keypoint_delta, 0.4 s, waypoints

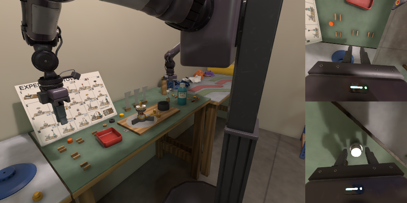R 141 400 1332, 0 100 0, 100 0 2, 52. L -335 253 498, 0 100 0, 78 0 -63, 22. Base. Camera 434, -1 36 93, 100 4 0

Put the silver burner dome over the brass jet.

R500508500 L500500500 B500500500
